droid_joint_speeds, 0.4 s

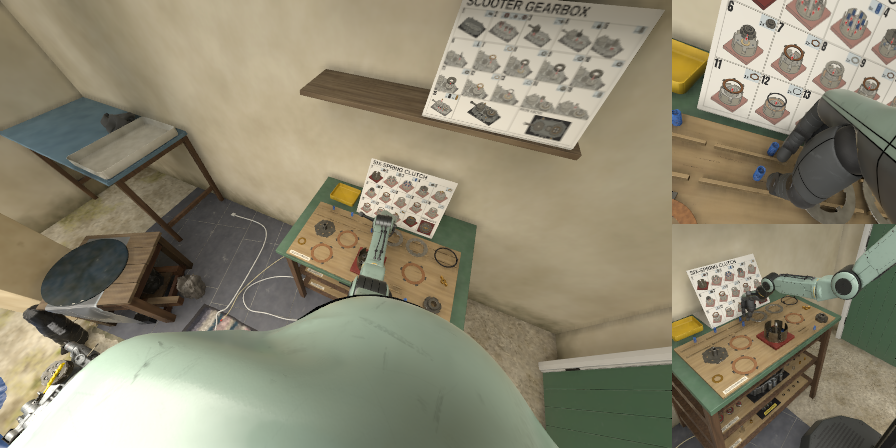R joints -8 26 52 -5 -41 29, 724 106 68, 5 22 -97, 97 -24 0, 7, tips 20 38 148, 21 75 150, 8 52 89, -13 49 79. Torso joints 829. Base. Camera 54 19 986, 53 25 -81, 43 -90 0

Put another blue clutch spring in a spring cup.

[0.00, 0.01, -0.02, 0.00, 0.01, 0.00, 0.94, 0.000, 0.000, 0.000, 0.000, 0.000, 0.000, 0.000, 0.000, 0.000, 0.000, 0.000, 0.000, 0.000, 0.000, 0.000, 0.000]
